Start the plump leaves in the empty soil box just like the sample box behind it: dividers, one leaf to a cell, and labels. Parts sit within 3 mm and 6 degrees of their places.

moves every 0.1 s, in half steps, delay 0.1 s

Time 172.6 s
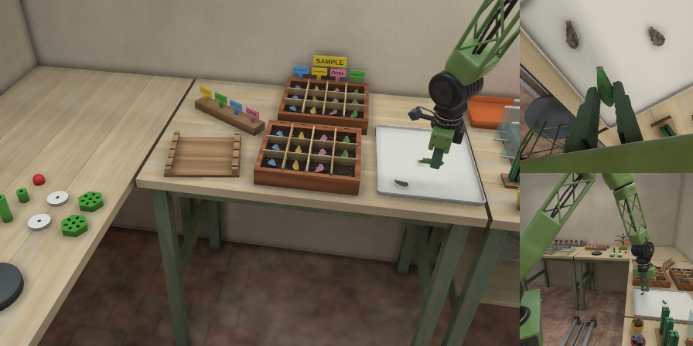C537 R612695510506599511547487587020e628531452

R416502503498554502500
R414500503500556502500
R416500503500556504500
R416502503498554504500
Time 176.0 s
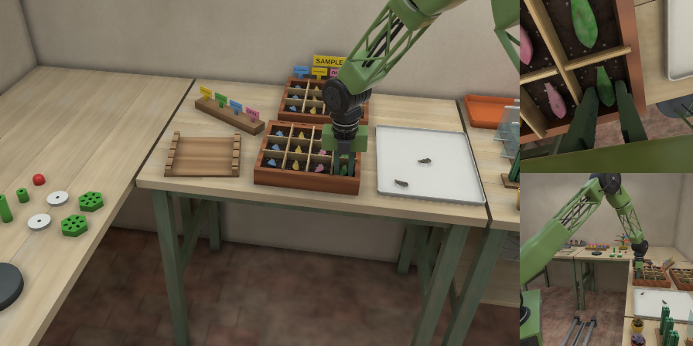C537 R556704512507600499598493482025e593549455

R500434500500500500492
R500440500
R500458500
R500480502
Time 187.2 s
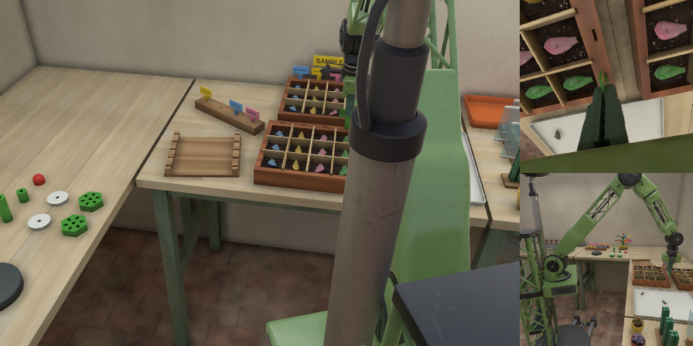C537 R565692562500600501517500599002e565539489

R500514500
hold
hold
hold
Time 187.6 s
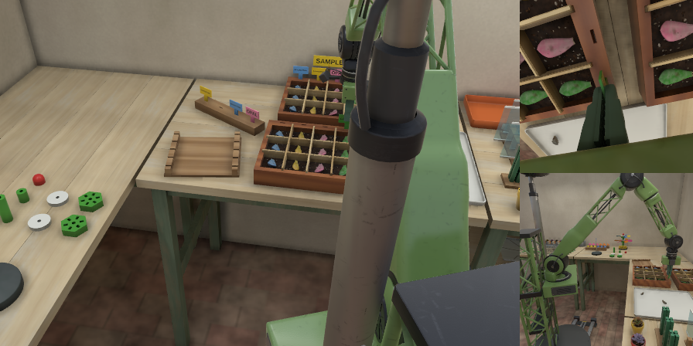C537 R565695562500600500517500599002e565541491

R500502500500500500510
hold
hold
hold
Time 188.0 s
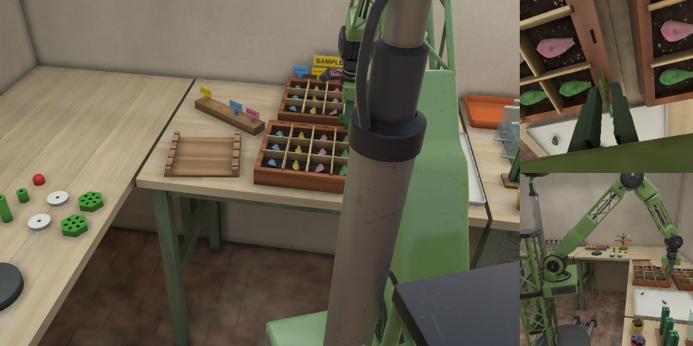C537 R565695562500600500517500599016e565541491

hold
hold
R500480500
R494462502500502500500
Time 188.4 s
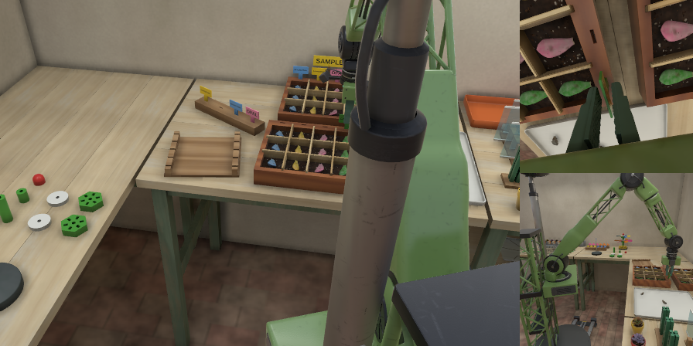C537 R565695562500600500517500599016e565541491

R467454508500508500500
R435464518500514500500
R408480525500520500500
R394492528500524500500
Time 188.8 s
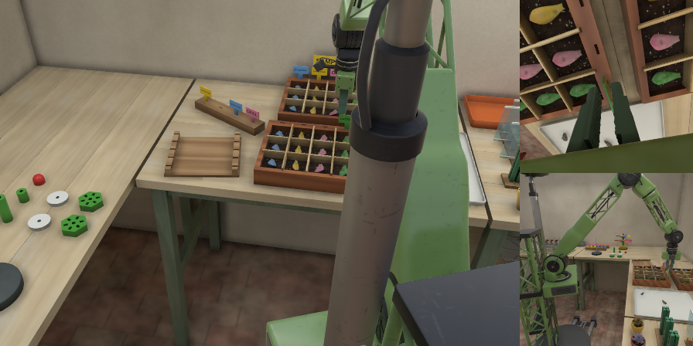C537 R558687564500600500522500597016e561538487

R388500530500526500500
R386500530500526500500
R388500530500524502500
R388502528500524502500
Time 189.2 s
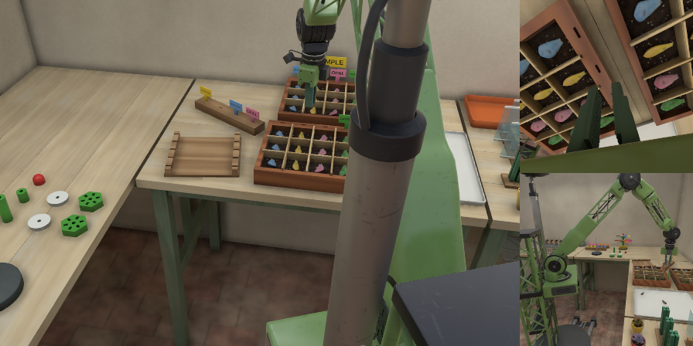C537 R534686570501600500540500592016e547541490

R388502530500526500500
R388500530502526500500
R392506528502524500500
R404514525500520502500
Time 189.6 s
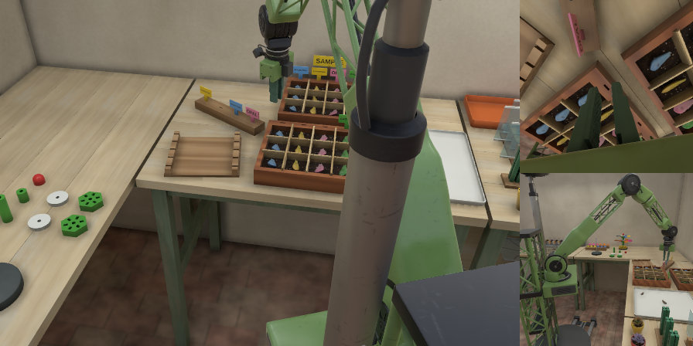C537 R510686577501600500557500582016e533547493

R437526517500514502500
R473536509
R492524502
R498510500
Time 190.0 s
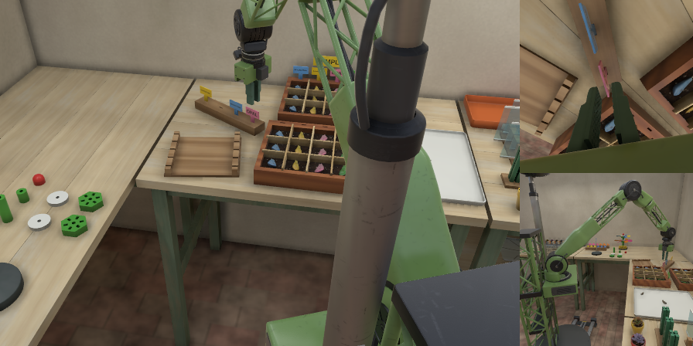C537 R496691580500600500565500576016e524554496

hold
hold
R500520500
R500536500
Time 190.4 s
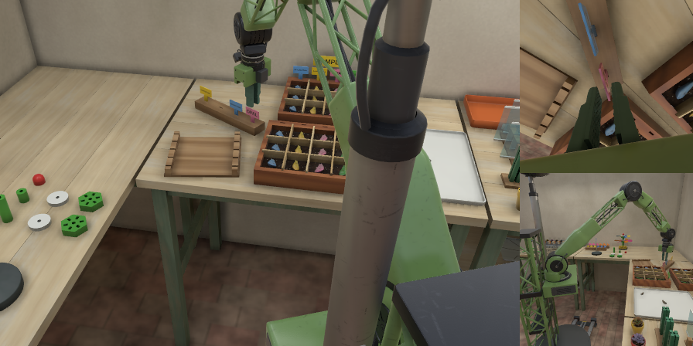C537 R496692580500600500565500576016e524554497

R500538500
R500524500
R500514500
R500512500
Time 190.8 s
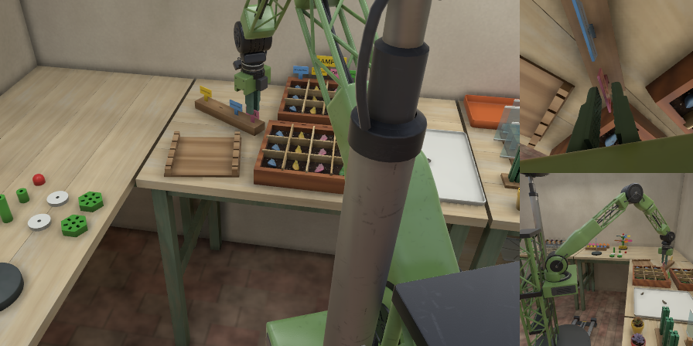C537 R496699580500600500565500576016e523558499

hold
hold
R500500500500500500484
hold
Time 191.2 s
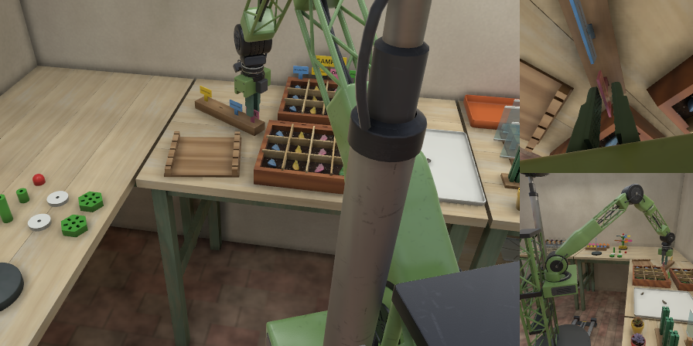C537 R496700580500600500565500576016e523558500

hold
hold
hold
hold
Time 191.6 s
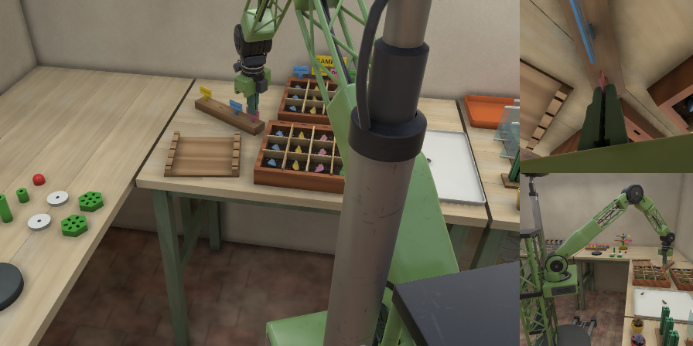C537 R496700580500600500565500576002e523558500

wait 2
R500478500
R502452500
R508420496500498500500
R522406493500494500500
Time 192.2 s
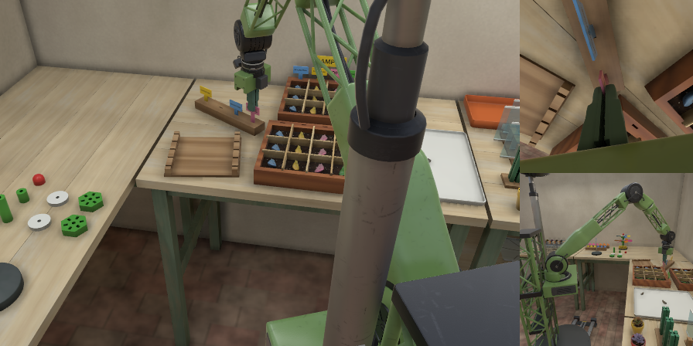C537 R496696580500600500565500576002e523556498

R559422483500484500500
R596454473500472500500
R616484468500466500500
R620494465500466498500
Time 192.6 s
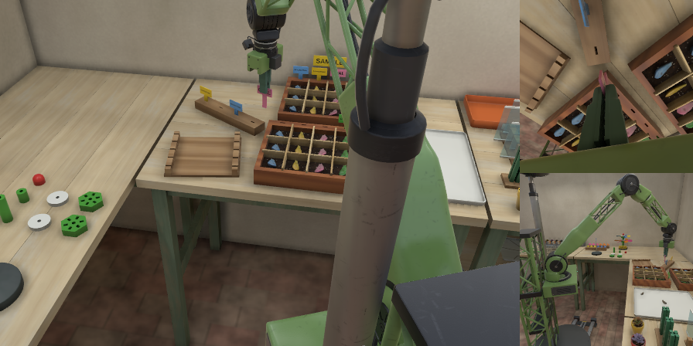C537 R508680577500600501555500583002e532544490

R620500465498466498500
R618502466498466500500
R614506468500466500500
R604516470500470498500
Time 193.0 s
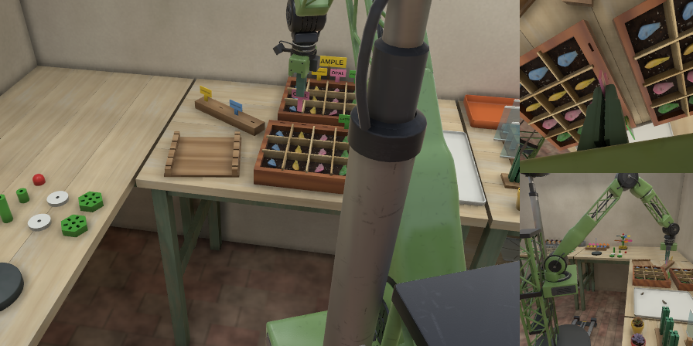C537 R533680570499600500532500595002e547538486

R569530480500480498500
R533538490
R508528498500498500500
hold
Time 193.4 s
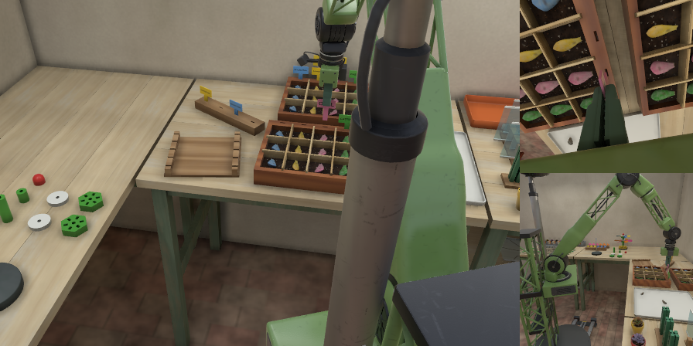C537 R549686565500600500517500598002e556538487

hold
hold
R500502500
hold
R500506500
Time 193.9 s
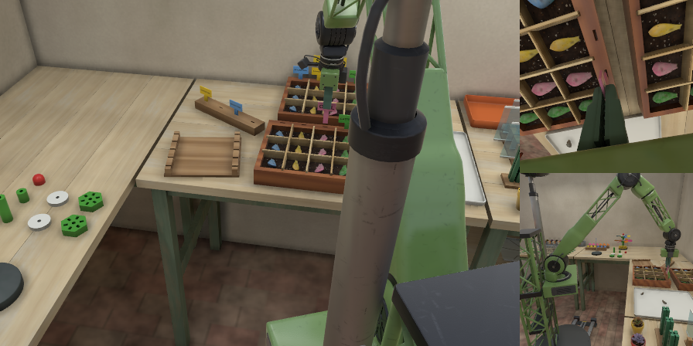C537 R549687565500600501517499598002e556538487

R500514500
R502518500
R502518500
R500518500
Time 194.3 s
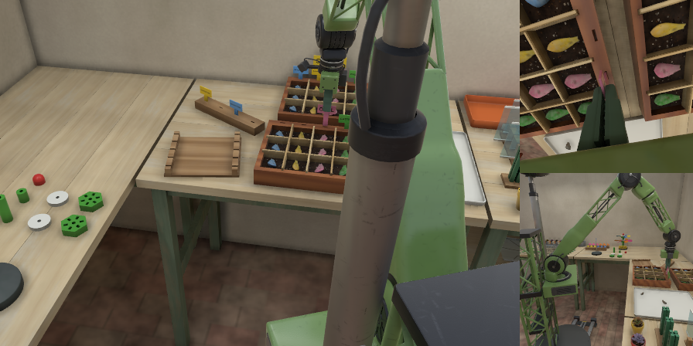C537 R549689565500600500517500598002e556539489

R498522500
R500524500
R500520500
R500512500
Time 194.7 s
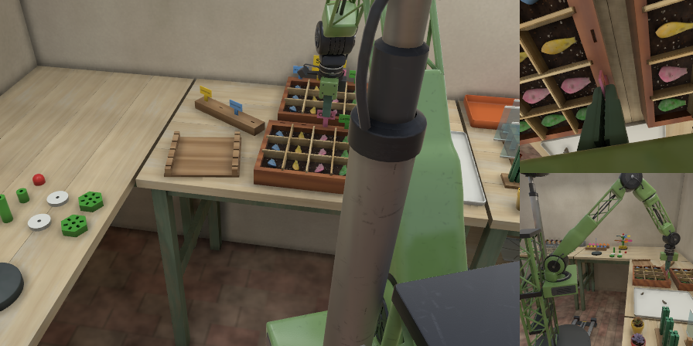C537 R549694565500600501517500598002e556541491

R500504500
hold
hold
R500502500500500500510
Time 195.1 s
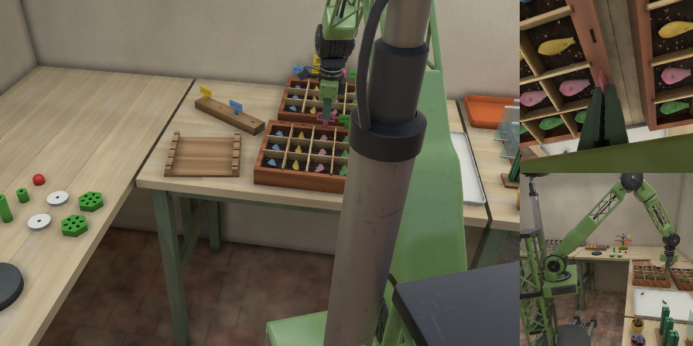C537 R549695565500600501517500598002e556542492

hold
hold
hold
hold
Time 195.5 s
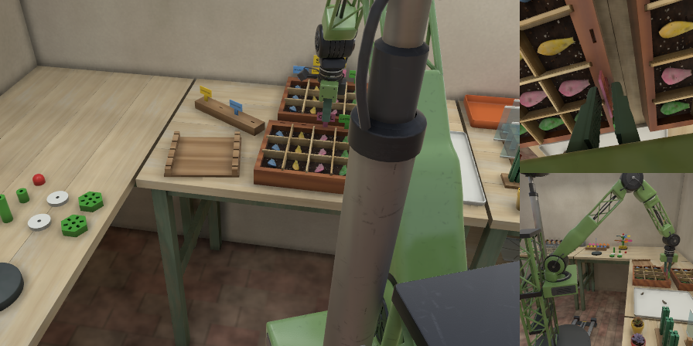C537 R549695565500600500517500598016e556542492

hold
R500478500
R494458504
R465454518500506500500
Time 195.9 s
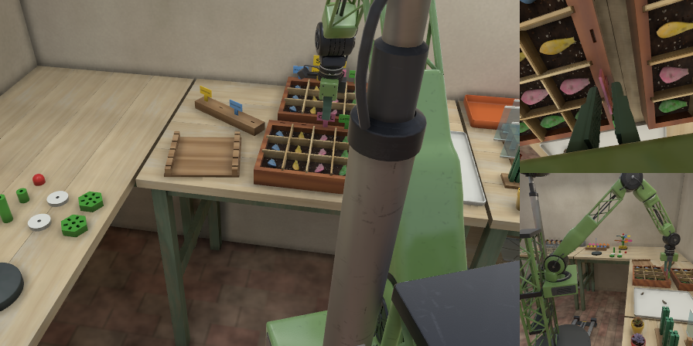C537 R549692565500600501517499598016e556541491

R432466536498512500500
R405482549498516498500
R395492554500516500500
R391502558500518500500
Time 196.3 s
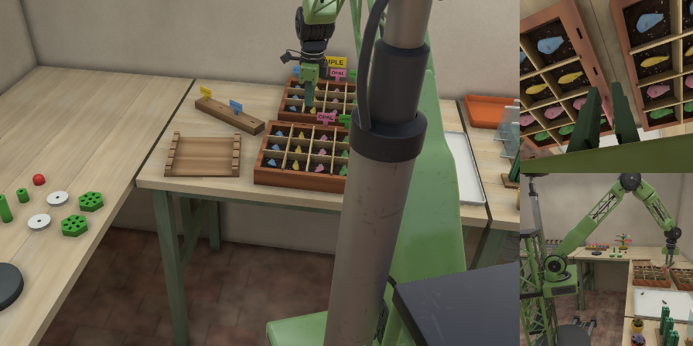C537 R534686573500600500526500597016e548542490

R391502558500518500500
R389500558502518500500
R391502558502518500500
R391502558500518502500
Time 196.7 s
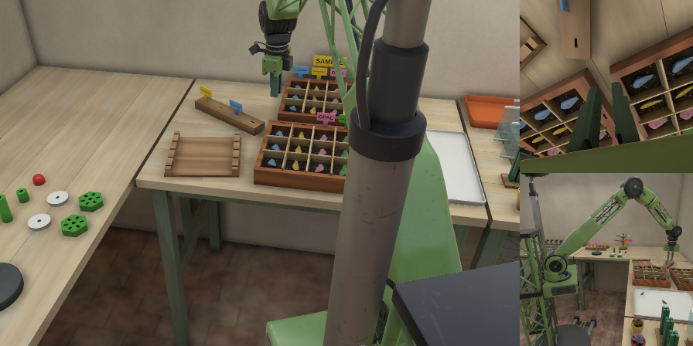C537 R510686586501600500539500592016e534551496

R391502558500518502500
R391500558502518500500
R389500558502518500500
R391502558502520502500
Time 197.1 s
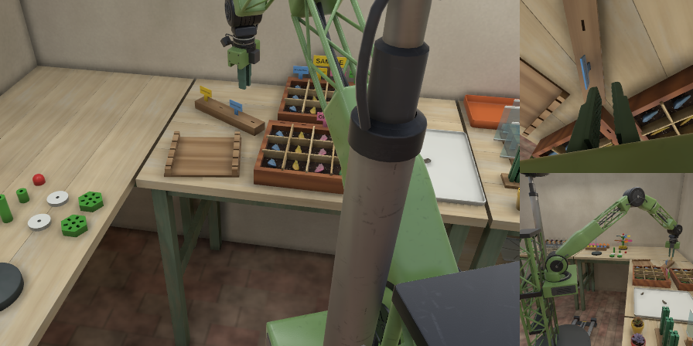C537 R486686598501600500551500586016e521563503

R393504558500520502500
R395504556500518500500
R403514551502516500500
R436528535502510500500
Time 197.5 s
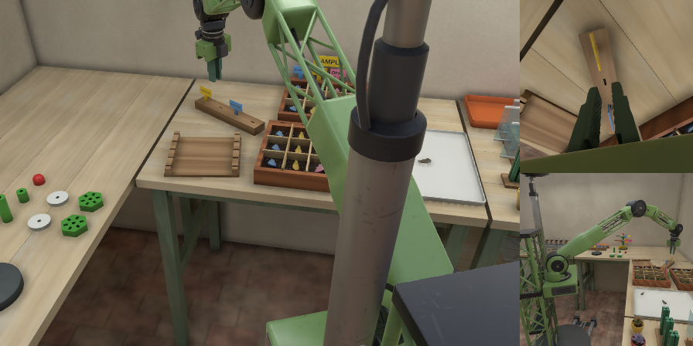C537 R463687610501600499563500578016e507581510

R471536516
R492526506
hold
R500500502
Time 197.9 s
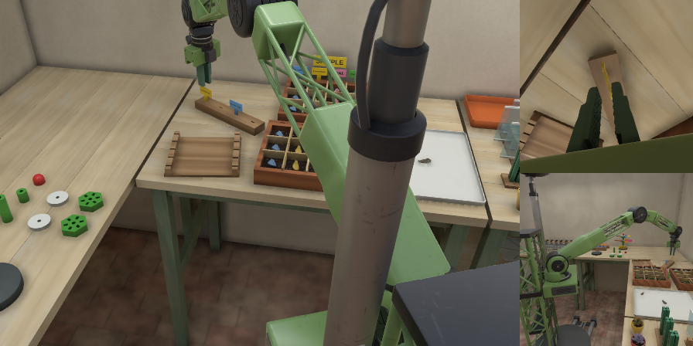C537 R457692613501600500565500576016e502592514

hold
R500504500
R500518500
R500536502
